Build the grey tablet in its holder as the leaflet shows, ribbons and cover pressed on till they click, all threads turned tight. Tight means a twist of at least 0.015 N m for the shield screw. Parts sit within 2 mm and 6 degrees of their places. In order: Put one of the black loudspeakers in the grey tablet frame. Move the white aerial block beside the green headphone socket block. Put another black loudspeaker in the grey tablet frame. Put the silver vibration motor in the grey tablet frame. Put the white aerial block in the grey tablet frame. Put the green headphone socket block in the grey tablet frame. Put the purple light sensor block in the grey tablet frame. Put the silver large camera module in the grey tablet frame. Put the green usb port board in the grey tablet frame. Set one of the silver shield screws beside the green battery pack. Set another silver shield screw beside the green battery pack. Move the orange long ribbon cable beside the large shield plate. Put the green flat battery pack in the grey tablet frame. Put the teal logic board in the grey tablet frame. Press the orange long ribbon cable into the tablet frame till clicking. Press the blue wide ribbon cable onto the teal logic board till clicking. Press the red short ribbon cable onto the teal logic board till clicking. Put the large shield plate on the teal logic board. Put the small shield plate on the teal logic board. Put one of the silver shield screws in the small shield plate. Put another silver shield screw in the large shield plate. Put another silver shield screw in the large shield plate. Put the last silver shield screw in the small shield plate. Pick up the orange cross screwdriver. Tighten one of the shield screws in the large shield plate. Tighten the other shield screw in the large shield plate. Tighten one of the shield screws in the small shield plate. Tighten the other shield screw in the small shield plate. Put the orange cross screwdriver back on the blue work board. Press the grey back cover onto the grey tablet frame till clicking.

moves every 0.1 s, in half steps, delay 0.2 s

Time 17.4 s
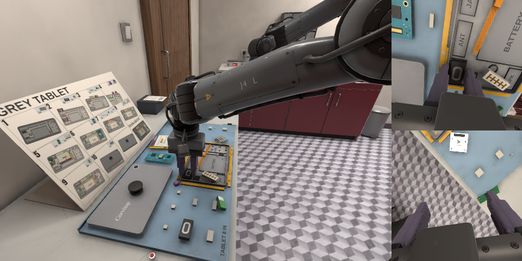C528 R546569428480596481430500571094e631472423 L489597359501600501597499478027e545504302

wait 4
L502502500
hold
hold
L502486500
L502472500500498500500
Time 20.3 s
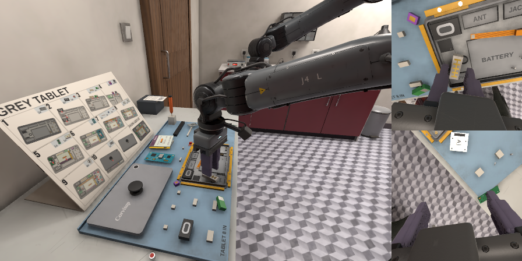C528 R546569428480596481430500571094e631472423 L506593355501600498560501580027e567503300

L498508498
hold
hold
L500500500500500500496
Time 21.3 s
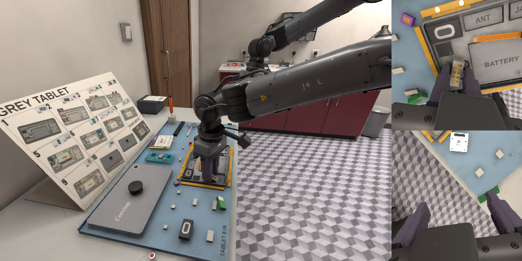C528 R546569428480596481430500571094e631472423 L506597355501600500560500580021e569503303

hold
L500500500500500500496
hold
L500500500500500500496
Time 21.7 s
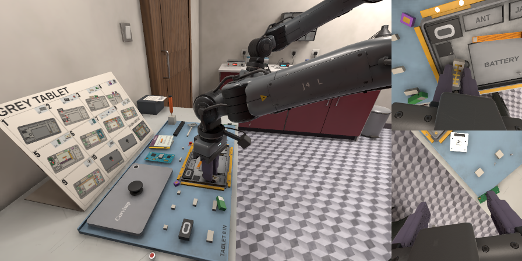C528 R546569428480596481430500571094e631472423 L506597355501600500560500580017e569503303

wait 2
L500484500
L500470498500502500500
L499478492500514500500
L497490484500528500500
L493496470500548500500
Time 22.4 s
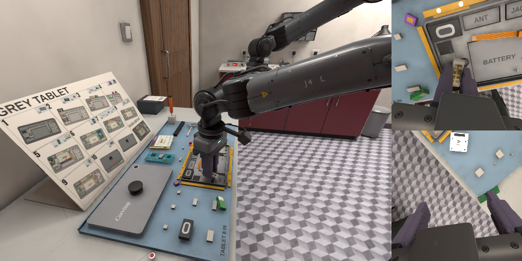C528 R546569428480596481430500571094e631472423 L506594355501600500561500579016e570503302

L490498459502568500500
L490500455502576500500
L490502455500578500500
L488510455500578500500
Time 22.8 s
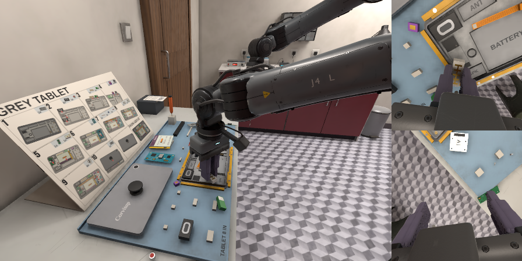C528 R546569428480596481430500571094e631472423 L504592349500600500585500553016e569502297

L488518457502574500500
L491518467502558500500
L496516476500540500500
L499516490500522500500
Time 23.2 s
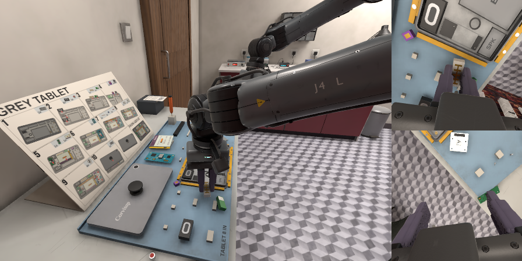C528 R546569428480596481430500571094e631472423 L502594339500600501600500496016e563501288

L498516496
L500510500
L500504500
hold
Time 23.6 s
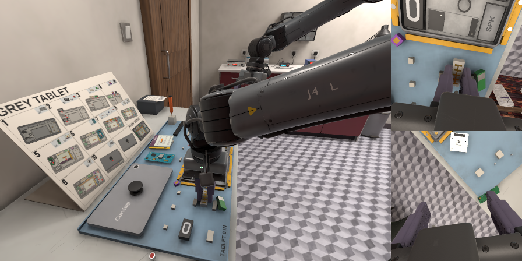C528 R546569428480596481430500571094e631472423 L501598336500600501597500477016e559500284

hold
L500502500500500500510
L500502500500500500505
hold
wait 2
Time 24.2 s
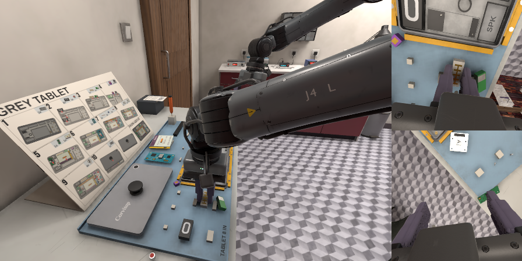C528 R546569428480596481430500571094e631472423 L501598336500600500597500477016e559500284

hold
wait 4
L496486502
L496472498500500502513
L489464485
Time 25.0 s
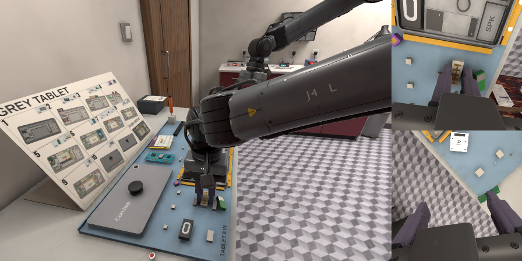C528 R546569428480596481430500571094e631472423 L501598336501600500597499477020e559500284

L485474465
L466472435
L454470412500498500500
L456472416
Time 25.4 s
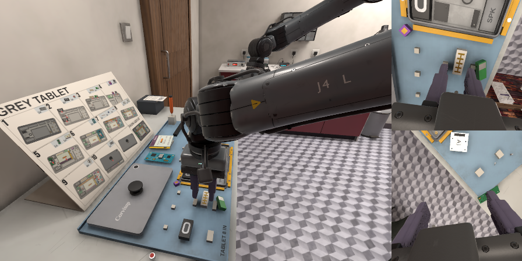C528 R546569428480596481430500571094e631472423 L499592332500600500597501477033e561499283

L468478439
L483488469
L495496490
hold
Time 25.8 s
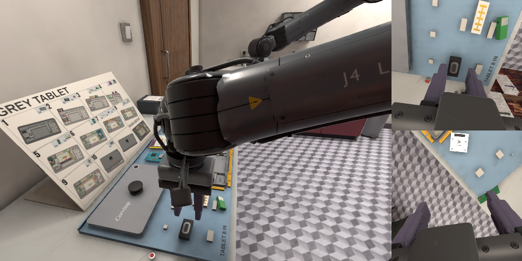C528 R546569428480596481430500571094e631472423 L490586315499600501598501478033e561499281

hold
L500514500
L498530500498500500500
L500540502
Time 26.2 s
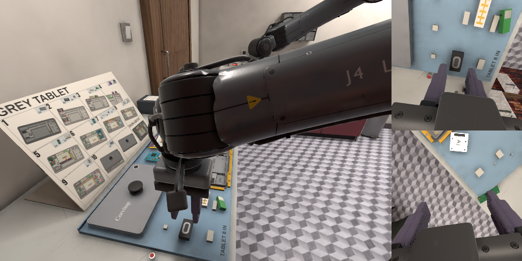C528 R546569428480596481430500571094e631472423 L490586314500600501598501478033e561499281

L500540502498500500500
L500532500
L500520498
hold
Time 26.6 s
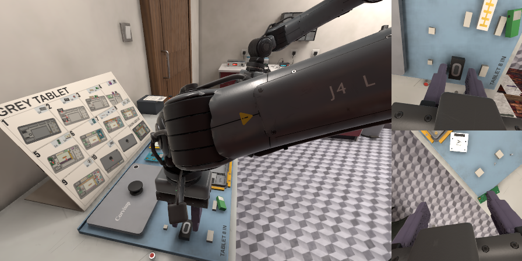C528 R546569428480596481430500571094e631472423 L490594314500600499598500478033e557498280

L500502500
L500500500500500500496
hold
hold
hold
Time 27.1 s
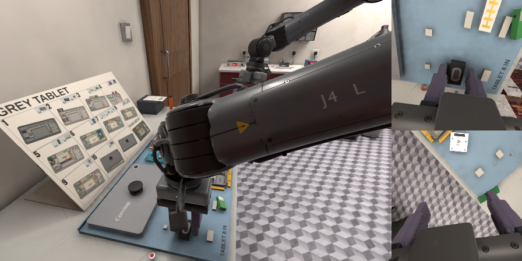C528 R546569428480596481430500571094e631472423 L490596314500600499597500478033e556498279

L500500500500500500496
hold
L500500500500500500496
hold
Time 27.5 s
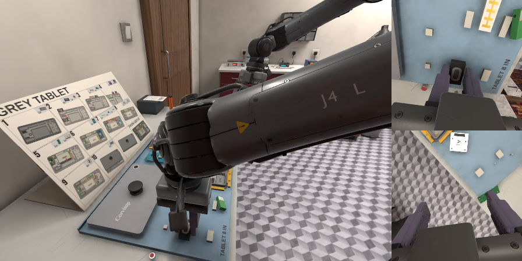C528 R546569428480596481430500571094e631472423 L490596314500600499597500478025e556498279

L500500500500500500496
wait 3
L500486500
L500472504e517502507
L510474517
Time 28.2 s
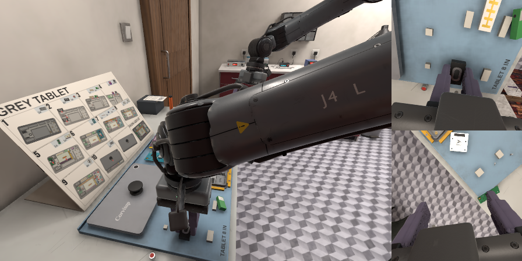C528 R546569428480596481430500571094e631472423 L490596314500600499597500478022e556498279

L521486536
L538494563
L552496586
L561498597
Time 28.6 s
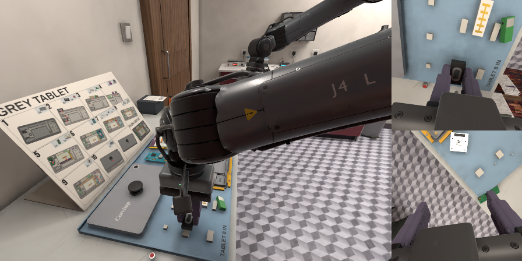C528 R546569428480596481430500571094e631472423 L492591318500600499597500478022e560499281

L559500599502500500500
L555508594
L550514586
L540516565
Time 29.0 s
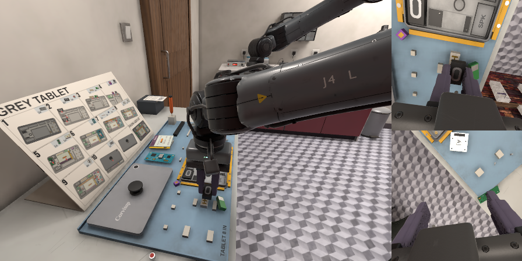C528 R546569428480596481430500571094e631472423 L504591338500600499597500478022e563499284

L526516544
L512510519
hold
L500500498
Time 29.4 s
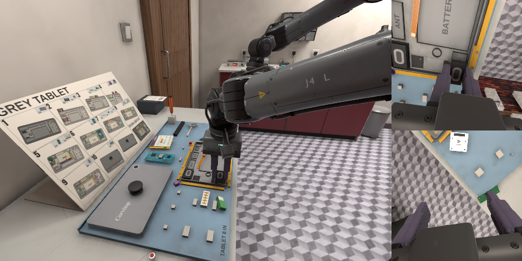C528 R546569428480596481430500571094e631472423 L513594353500600499597500478022e560501287

hold
hold
L498506500
L498512500500500498500
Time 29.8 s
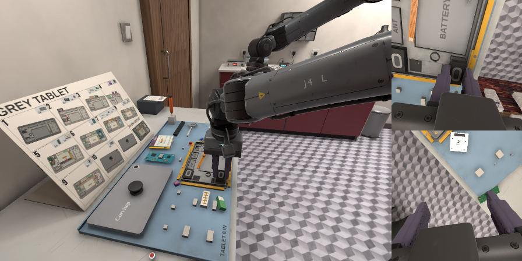C528 R546569428480596481430500571094e631472423 L513595354500600500597500478022e560501287

L500512500
L500510500
hold
hold
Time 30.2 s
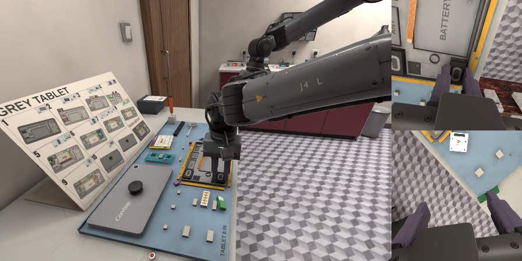C528 R546569428480596481430500571094e631472423 L513597354501600500597499478022e559501288

L500500502500500500510
L500500502500500500505
hold
hold
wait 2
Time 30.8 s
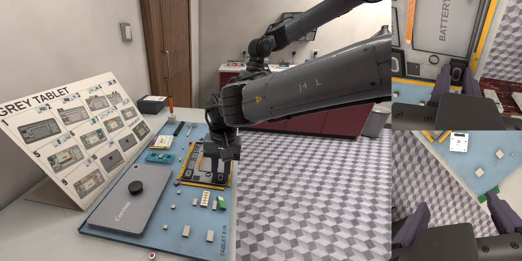C528 R546569428480596481430500571094e631472423 L513597354501600500597499478026e559501289

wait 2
L500486498
L498472496500500500496
L489474485
L473482466
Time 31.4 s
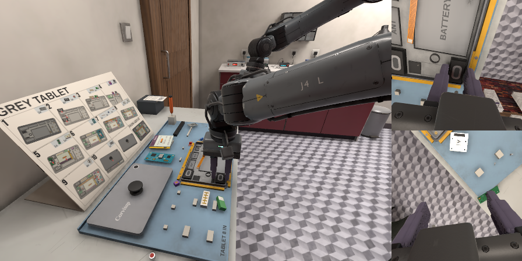C528 R546569428480596481430500571094e631472423 L513595354501600500597499478027e559501288

L452490438
L434496416
L425500404
L425500404
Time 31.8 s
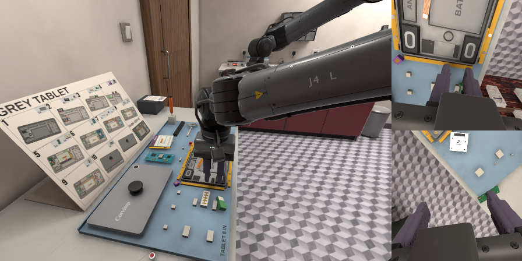C528 R546569428480596481430500571094e631472423 L505592344501600500597499478023e562501287

L425498404500500502500
L423498404e467500493
L425498402500500500500
L428498408
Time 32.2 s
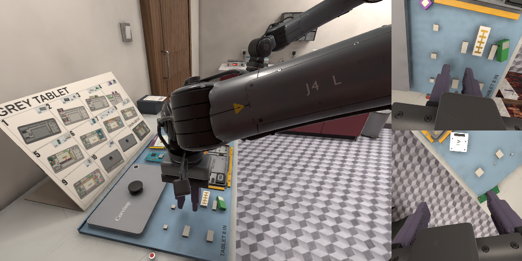C528 R546569428480596481430500571094e631472423 L489591322500600500597500477023e558500285

L439498423
L457498444
L480500474
L493500493
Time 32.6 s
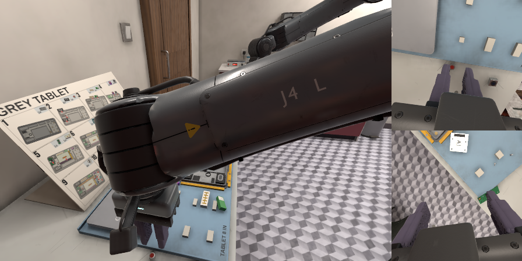C528 R546569428480596481430500571094e631472423 L474591304500600500597500478023e548499283

hold
hold
L500514500
L500528500
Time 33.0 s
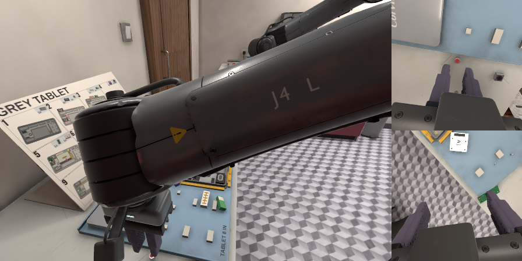C528 R546569428480596481430500571094e631472423 L473591302500600500597500478023e545499282

L500538500
L500542500
L500532500
L502518500
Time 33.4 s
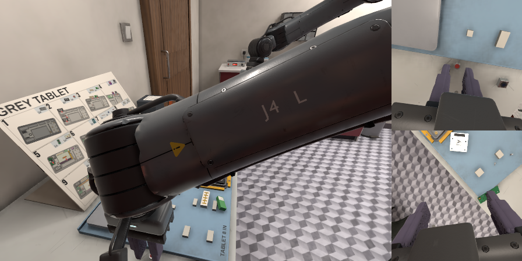C528 R546569428480596481430500571094e631472423 L473598302501600500597499477023e544499282

L500508500500500502500
hold
hold
L500500500500500500497
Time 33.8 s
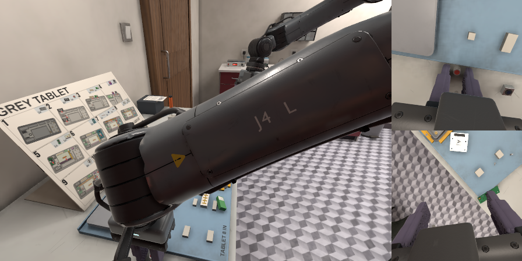C528 R546569428480596481430500571094e631472423 L473601302500600500597500478023e542498282

hold
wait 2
L500500500500500500497
hold
L500500500500500500497
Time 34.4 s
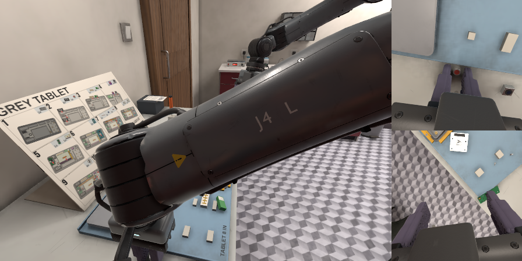C528 R546569428480596481430500571094e631472423 L473601302500600500597500478020e542498282

hold
L500500500500500500497
hold
L500500500500500500497
